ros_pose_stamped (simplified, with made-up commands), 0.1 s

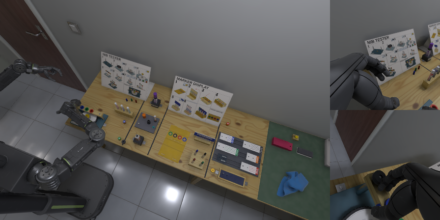R 531 64 122, 1 0 -100, 86 51 1, 32, tips 13 14 105, 21 53 104, 5 64 105, -9 34 56, -18 33 50. L 610 155 351, -16 -62 -76, -97 26 0, 41, tips 13 -13 105, 20 -66 106, 5 -66 105, -9 -34 55, -18 -32 50. Base. Camera 165 -775 1382, 41 16 -90, 36 -93 0
right_pose: {position: {x: 0.5307, y: 0.0639, z: 0.1220}, orientation: {x: 0.496, y: 0.868, z: 0.002, w: 0.003}}
right_gripper: {position: 0.0315}
right_thumb: {thumb_x: 0.0127, thumb_y: 0.0145, thumb_z: 0.1045}
right_index: {index_x: 0.0211, index_y: 0.0529, index_z: 0.1038}
right_middle: {middle_x: 0.0050, middle_y: 0.0643, middle_z: 0.1049}
right_ring: {ring_x: -0.0085, ring_y: 0.0339, ring_z: 0.0556}
right_little: {little_x: -0.0181, little_y: 0.0325, little_z: 0.0503}
left_pose: {position: {x: 0.6096, y: 0.1547, z: 0.3510}, orientation: {x: 0.572, y: -0.745, z: 0.210, w: 0.271}}
left_gripper: {position: 0.0407}
left_thumb: {thumb_x: 0.0127, thumb_y: -0.0125, thumb_z: 0.1045}
left_index: {index_x: 0.0200, index_y: -0.0660, index_z: 0.1056}
left_middle: {middle_x: 0.0053, middle_y: -0.0656, middle_z: 0.1052}
left_ring: {ring_x: -0.0086, ring_y: -0.0339, ring_z: 0.0553}
left_little: {little_x: -0.0183, little_y: -0.0324, little_z: 0.0497}
base: {forward: 0.0000, left: 0.0000, turn_left: 0.000}

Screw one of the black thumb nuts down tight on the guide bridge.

right_pose: {position: {x: 0.5337, y: 0.0582, z: 0.1258}, orientation: {x: 0.490, y: 0.872, z: 0.001, w: 0.003}}
right_gripper: {position: 0.0382}
right_thumb: {thumb_x: 0.0121, thumb_y: 0.0152, thumb_z: 0.1045}
right_index: {index_x: 0.0221, index_y: 0.0696, index_z: 0.1058}
right_middle: {middle_x: 0.0050, middle_y: 0.0636, middle_z: 0.1050}
right_little: {little_x: -0.0179, little_y: 0.0324, little_z: 0.0503}
left_pose: {position: {x: 0.6107, y: 0.1555, z: 0.3504}, orientation: {x: 0.572, y: -0.745, z: 0.210, w: 0.272}}
left_thumb: {thumb_x: 0.0128, thumb_y: -0.0118, thumb_z: 0.1045}
left_index: {index_x: 0.0205, index_y: -0.0663, index_z: 0.1057}
left_middle: {middle_x: 0.0053, middle_y: -0.0660, middle_z: 0.1051}
left_ring: {ring_x: -0.0087, ring_y: -0.0340, ring_z: 0.0550}
left_little: {little_x: -0.0180, little_y: -0.0325, little_z: 0.0496}
base: {forward: 0.0000, left: -0.0001, turn_left: 0.001}
